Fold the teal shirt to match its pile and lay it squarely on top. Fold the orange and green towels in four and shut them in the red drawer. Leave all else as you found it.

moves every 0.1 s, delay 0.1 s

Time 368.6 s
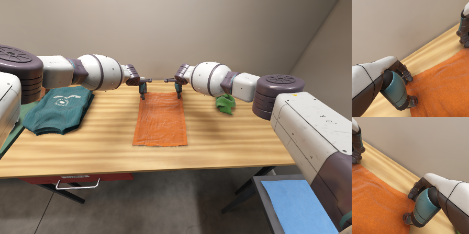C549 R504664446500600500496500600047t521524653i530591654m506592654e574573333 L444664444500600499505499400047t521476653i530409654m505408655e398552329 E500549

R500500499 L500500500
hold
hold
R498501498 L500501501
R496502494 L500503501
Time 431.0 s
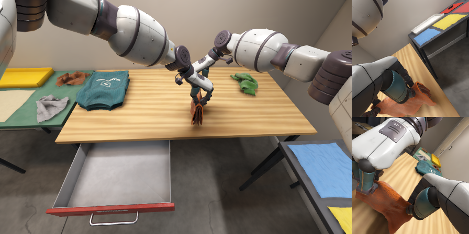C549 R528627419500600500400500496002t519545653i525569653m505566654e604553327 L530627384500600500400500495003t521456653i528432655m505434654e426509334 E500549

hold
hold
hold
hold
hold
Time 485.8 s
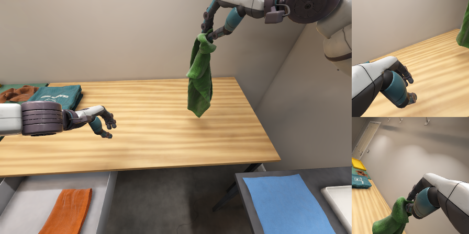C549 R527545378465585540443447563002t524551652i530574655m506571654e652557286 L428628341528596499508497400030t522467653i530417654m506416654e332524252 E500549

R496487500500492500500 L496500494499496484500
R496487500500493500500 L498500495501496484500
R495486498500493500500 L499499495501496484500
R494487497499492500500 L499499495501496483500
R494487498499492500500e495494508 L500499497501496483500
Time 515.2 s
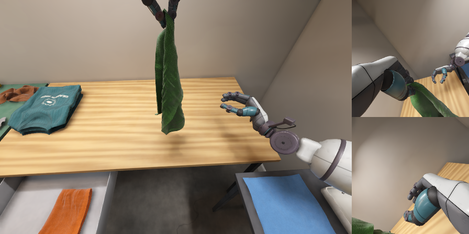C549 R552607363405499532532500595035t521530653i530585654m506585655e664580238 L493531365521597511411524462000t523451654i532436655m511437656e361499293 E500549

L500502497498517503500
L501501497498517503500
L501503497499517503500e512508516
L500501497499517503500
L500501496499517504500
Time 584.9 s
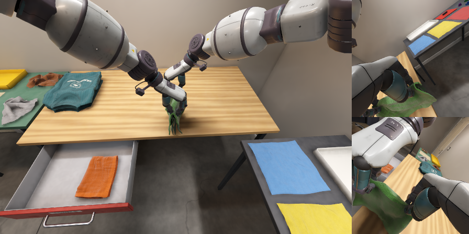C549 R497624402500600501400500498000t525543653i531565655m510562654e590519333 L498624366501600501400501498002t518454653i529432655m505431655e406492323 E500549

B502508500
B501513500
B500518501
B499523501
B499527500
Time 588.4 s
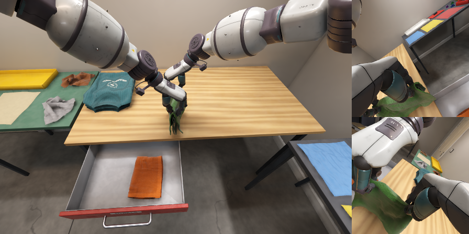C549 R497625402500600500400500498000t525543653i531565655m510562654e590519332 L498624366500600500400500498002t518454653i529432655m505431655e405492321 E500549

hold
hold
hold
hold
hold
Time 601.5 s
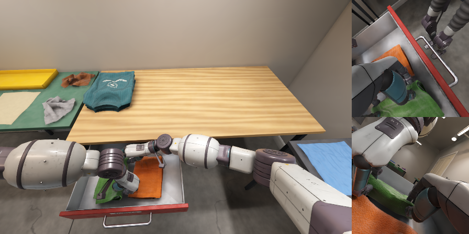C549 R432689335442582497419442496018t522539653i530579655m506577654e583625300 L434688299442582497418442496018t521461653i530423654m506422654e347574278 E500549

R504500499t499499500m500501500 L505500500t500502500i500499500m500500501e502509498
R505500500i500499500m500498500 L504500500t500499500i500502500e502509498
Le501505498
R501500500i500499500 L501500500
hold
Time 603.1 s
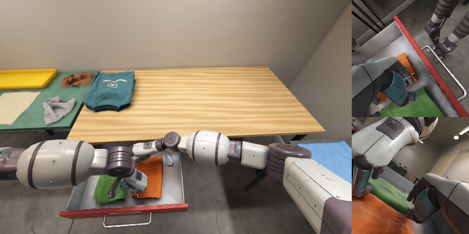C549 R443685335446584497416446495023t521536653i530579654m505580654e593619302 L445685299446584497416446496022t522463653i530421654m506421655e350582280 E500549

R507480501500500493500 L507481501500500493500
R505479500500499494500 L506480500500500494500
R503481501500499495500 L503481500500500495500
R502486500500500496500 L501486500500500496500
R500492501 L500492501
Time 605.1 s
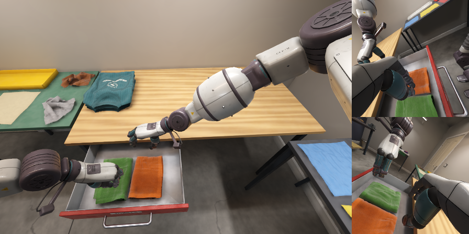C549 R463651338471596502405471508060t521518653i530598654m505598654e588532334 L434656296499600504408501460000t521451654i530435655m506435655e327550231 E500549

R524491503500507498500e512479493 L485500491506490493500t501489496i500508497m500504498
R517494503500505499500e511489494 L490500493504494495500t502485495i499510496m501504498e500492475
R513498502500503499500e508492496 L493502495503495496500t501494498i499505498m500501500e501500477
R511496503500503499500e507490496 L492500497503495495500t501498500i500502499m500499501e501502474
R512496502499503499500e508493496 L492501494503494495500t500499499e502503472
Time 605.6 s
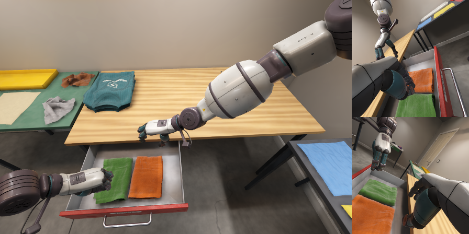C549 R473647339473596505406472518060t521518653i530598654m505598654e593522331 L428656293509599513416514448000t521449653i530435655m506438654e326543216 E500549

R517494501500504499500e514493493 L491500492504493495500i500502499e503504467
R527492502500506499500e521489489 L488500488506491493500t500499499e506504456
R536492504500508499500e525485485 L485501485507489491500t501498499e509504447
R539492504500508499500e532488482 L484502483507488490500
R540491505500509499500e536492479 L483500484508487490500
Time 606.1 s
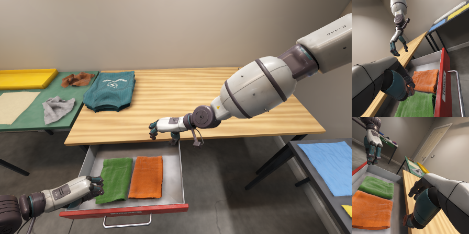C549 R487644341475596508408474528060t521518653i530598654m505598654e602517326 L422656287518595524428530437000t521450653i530435655m506437654e329545195 E500549

R541494504499509499500e539497477 L484502483508487490500e511497464
R542494504499509499500e539497475 L486501484508487490500e507494476
R542494504500508499500e539498472 L486502485507487490500e504492488
R541494503500509499500e541503469 L488502485507488491500e498489506
R540496502500511500500e543509466 L490504485508488494500e490486530
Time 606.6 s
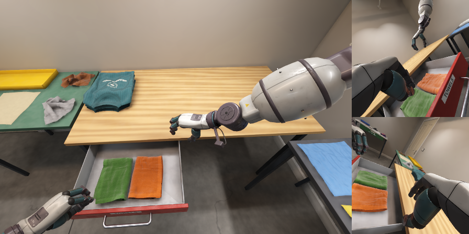C549 R509639343477597511413475543060t521518653i530598654m505598654e623515313 L415656279528586543452551429000t521450652i530435655m506437654e334543179 E500549

R540494503501513500500e543511462 L491506486508488497500e486490550
R543495502501514500500e542513458 L492510485508487498500e485501563
R545496502500514501500e542515454 L493514484509487498500e486516571
R547496501500514501500e541517449 L493517483509487498500e490532575
R549496501501514501500e539519445 L494519483509486498500e497545574
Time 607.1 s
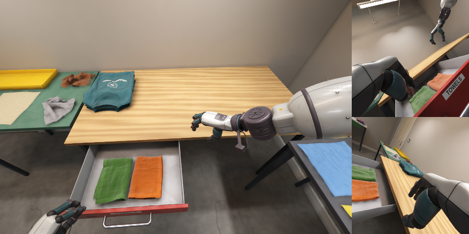C549 R532637345480596517427474563060t521518653i530598654m505598654e647522291 L410660271521576562472565429000t521450652i530435655m506437654e327541203 E500549

R552496501501515500500e536520441 L495521483509486498500e504556567
R553497501501515500500e533522439 L496523482509486498500e511564556
R554495501501515501500e529525435 L498524481510486498500e516567541
R552497500501514501500e523527436 L499524481509487498500e519565526
R543498499501511500500e516523448 L500520485507489498500e517551513
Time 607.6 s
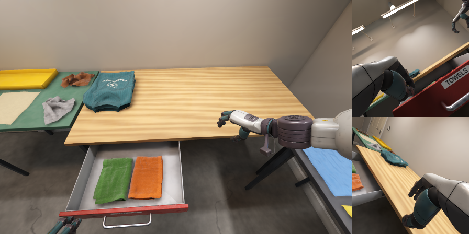C549 R560635345484596523447472580060t521518653i530598654m505598654e665533259 L406670262507563577492578438000t521450652i530435655m506437654e330569233 E500549

R531500499501508500500e509517464 L501515490505492499500e513536505
R515500501e504508482 L502508496e508520501
R504501501 L502504499e503508500
hold
hold
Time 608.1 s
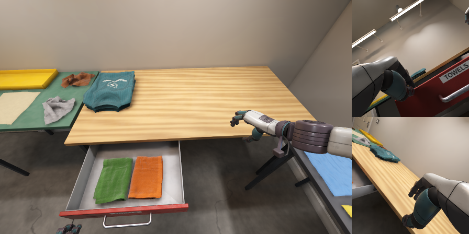C549 R571634345486596526455470584060t521518653i530598654m505598654e670541242 L406675259501558582499582442000t521450652i530435655m506437654e336584237 E500549

R500499500
hold
hold
L501500500
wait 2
L500501500
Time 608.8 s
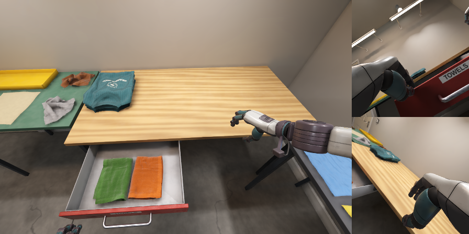C549 R571634345486596526454470584060t521518653i530598654m505598654e670541242 L406675259501558581499581442000t521450652i530435655m506437654e336584237 E500549

L501507500501499500500e503508497
L501514500502497500500e506516494
L502521502503496499500e509523493
L502525505503496499500e511526493
L502525509502497500500e510522494
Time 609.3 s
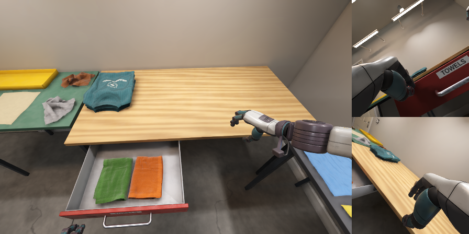C549 R571634345486596526454470584060t521518653i530598654m505598654e670541242 L407682260498555583502583445000t521450652i530435655m506437654e338591235 E500549

L501521513501498501500e507515493
L500515515e503507492
L500509513500499500500e500502491
L500504508
L500501502
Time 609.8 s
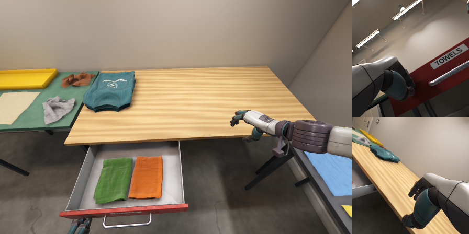C549 R571634345486596526454470584060t521518653i530598654m505598654e670541242 L407690266495553585503585447000t521450652i530435655m506437654e341598231 E500549

hold
hold
L500500503
L499500506e497496496
L499500508499501500500e497495493
L499500508e497495494
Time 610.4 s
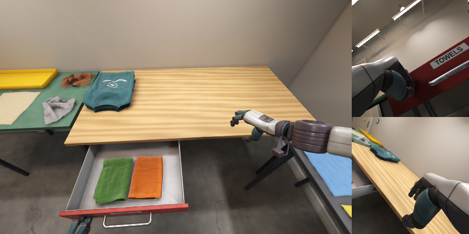C549 R571634345486596526454470584060t521518653i530598654m505598654e670540242 L407690267495554584503584447000t521450652i530436654m506437654e341598230 E500549

L500500509e498497496
L500500509t500497499e498498496
L500500509e498497496
L500500508e499498496
L500500505
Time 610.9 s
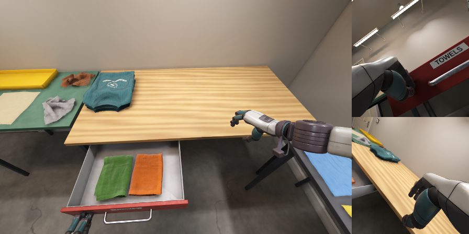C549 R571634345486596526454470584060t521518653i530598654m505598654e670541242 L407690271496554584503584446000t520450652i530436654m506437654e340596227 E500549

Li501500500
Lt501498499
hold
L500500502
L499500506
L499500512
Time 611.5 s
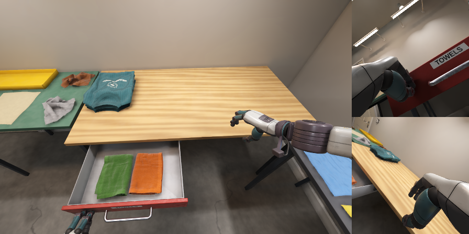C549 R571634345486596526454470584060t521518653i530598654m505598654e670541242 L407690273496554584503584446000t521451652i531436654m506438654e340596227 E500549

L499500519
L499500524
L499500527
L499500527m500499500
L499500527
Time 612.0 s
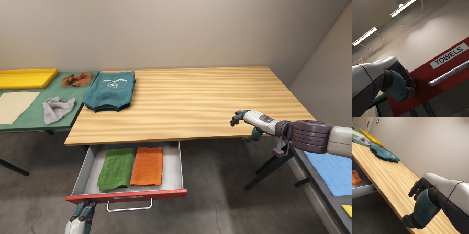C549 R571634345486596526454470584060t521518653i530598654m505598654e670541242 L406691283496554584503584446000t521451652i531436654m506438654e339595229 E500549

L498499527
L498499527
L499500526e500498510
L499500526e500498511
L499500527
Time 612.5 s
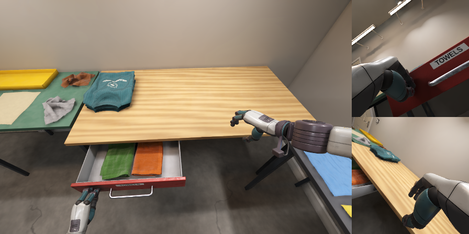C549 R571634345486596526454470584060t521518653i530598654m505598654e670540242 L405690297496554584503584446000t521451652i531437654m506438654e339594233 E500549

L499500527
L499500526
L498500526
L498500526
L499500526
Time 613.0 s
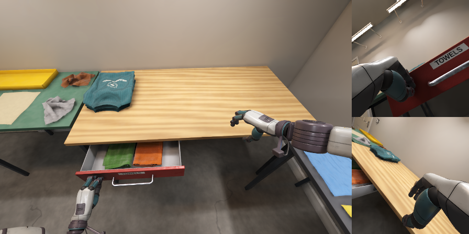C549 R571634345486596526454470584060t521518653i530598654m505598654e670541242 L405690310496554584503584446000t521451652i531437654m506438654e339594236 E500549

L499500527
L499500526e502499511
L499500526
L499500526
L499500526
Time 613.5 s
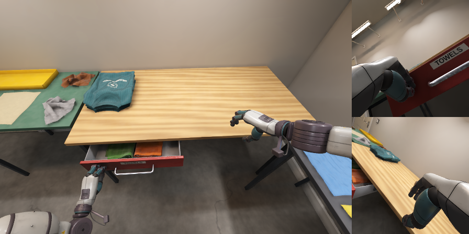C549 R571634346486596526454470584060t521518653i530598654m505598654e670540243 L404691324496554584503584446000t521451652i531436654m506438654e341594241 E500549

L498499526
L498500526
L499500526
L499500525
L499500521e502501510
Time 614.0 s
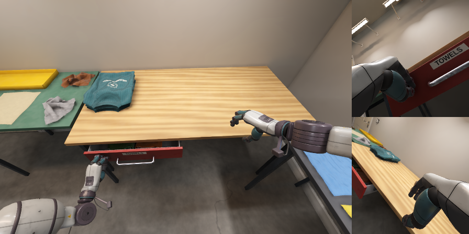C549 R571634346486596526454470584060t521518653i530598654m505598654e670541243 L403691338496554584503584446000t521451652i531437654m506438654e342595245 E500549

L499500515
L500500508
hold
hold
hold
hold
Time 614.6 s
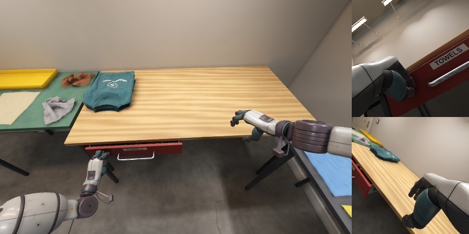C549 R571634345486596526454470584060t521518653i530598654m505598654e670541242 L403690342496554584503584446000t521451652i531436654m506437654e343595247 E500549

hold
L500500502
L499500504
L499500506
L499500507
L499500507t501497500
L499500507i499501500
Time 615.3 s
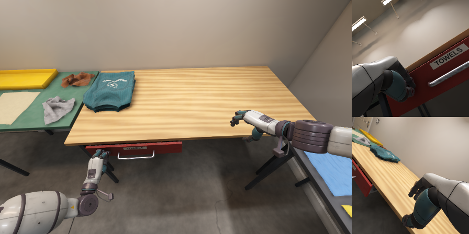C549 R571634345486596526454470584060t521518653i530598654m505598654e670541242 L403690344496554584503584446000t521451652i531436654m506437654e343596248 E500549

L500500507
L500500507
L499500507
L499500507
L500500507
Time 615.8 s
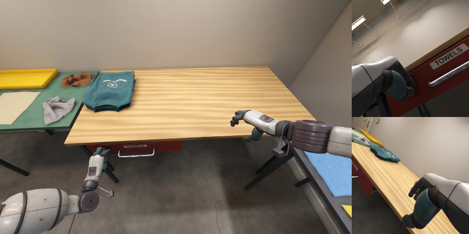C549 R571634345486596526454470584060t521518653i530598654m505598654e670541242 L403690347496554584503584446000t521450653i530436654m506437654e343596249 E500549

L500501506
L500501505t500498499i500501499
L500500505
L499499507
L499500508
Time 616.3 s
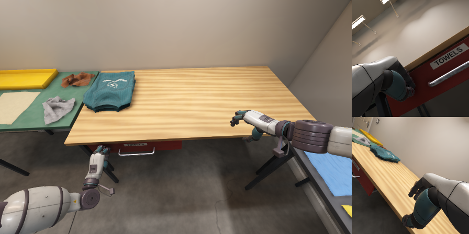C549 R571634345486596526454470584060t521518653i530598654m505598654e670541242 L403690350496554584503584446000t520451653i530437654m506438653e344596250 E500549

L499500510
L500501501i501498501
Lt501497499
hold
hold
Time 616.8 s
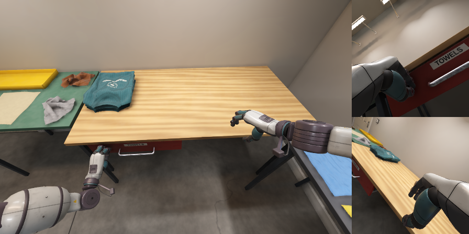C549 R571634345486596526454470584060t521518653i530598654m505598654e670541242 L403690350495554584503584446000t520451652i531437654m506438653e344597249 E500549

hold
hold
L500500498
L500500492
L501499484
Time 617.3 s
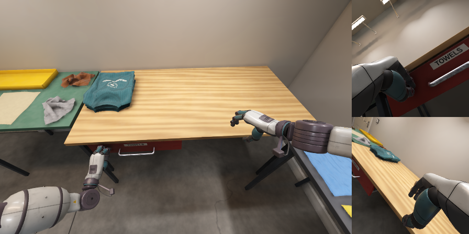C549 R571634345486596526454470584060t521518653i530598654m505598654e670541242 L403690349496554584503584446000t520450652i531435654m506437654e344596249 E500549

L501498479i499501500
L501498481t501498500
L500499487t501492498i499505498m500502499
L500500494t501497499i500502499m500501500
Lm501500500
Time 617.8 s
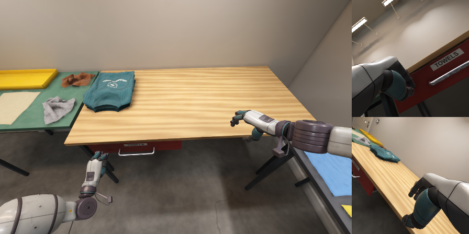C549 R571634345486596526454470584060t521518653i530598654m505598654e670541242 L403689341496554584503584446000t520449652i530436654m506437654e342595246 E500549

Lt501499500i500501500m500499500
hold
Rt500499500i500501500 L500499498i500501500
R500500497t500496500i500504500m500504500 L500496492499501500500t500514503i500485503m499484504
R500500495t500492500i500508500m500508500 L500493485498501500500t500539504i502458504m499457505
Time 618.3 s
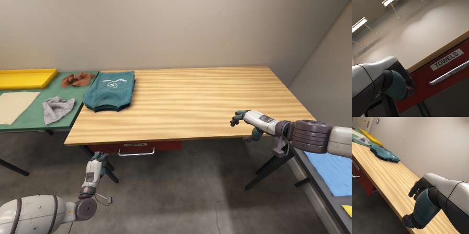C549 R571634345486596526454470584060t521518653i530598654m505598654e670541242 L403689340496554584503584446000t520450653i530435655m506436654e342595245 E500549

R500499491t500490500i500510500m500510500 L499487477497500500500t501560500i500442500m500442502
R500499489t500488500i500511500m500511500 L499482472496500500500t501551496i499456497m501456498e487477489
R501499488t500488500i500511500m500511500 L499479472496500500500i498472494
R500500489t500488500i500511500m500511500 L499477476496500500500m501487497
R500500490t500489500i500511500m500511500 L499475480494501500500t500503499i500495498m500492498
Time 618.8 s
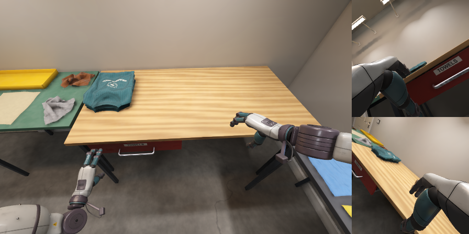C549 R571634340486595526454470584092t521502653i530614655m505614654e671542237 L402681327496560580503580440117t521512652i530373654m506377656e336585240 E500549

R500500490t500489499i500509500m500511500 L498473484493502500500
R500500490t500490499i500510499m501511500 L498471486493502500500
R500499490i500506499 L498469487492503499500
R500499491i500504499 L498466489492503499500
R500499491 L498464492492503500500
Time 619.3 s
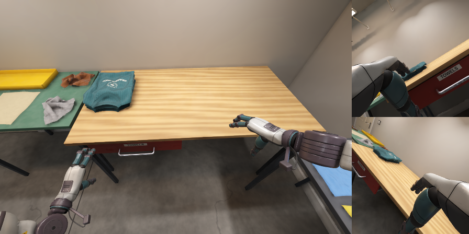C549 R571633335486596526454470584119t521487652i530629654m506629654e672545230 L401666318499570571501571430119t521514652i530371653m506369654e330567231 E500549

R500500493 L499470495493502500500
R500499495 L499478498496502500500
L499489499498501500500
L499496500
hold
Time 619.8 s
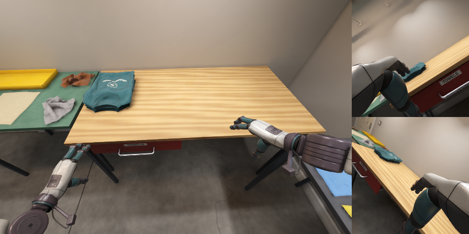C549 R571633332486596526454470584119t521487652i530629653m506630654e672547226 L401654315500577564499564423119t521514652i530371653m506369654e327550224 E500549

hold
hold
hold
hold
hold
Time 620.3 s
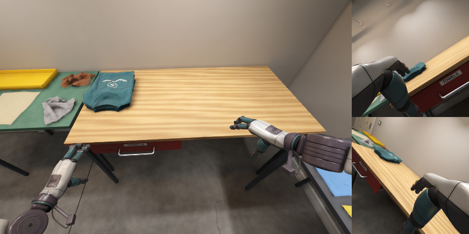C549 R571633332486596526454470584119t521487652i530629653m506630654e672547226 L401654316500576565499565424119t521514652i530371653m506369654e327550224 E500549

hold
hold
hold
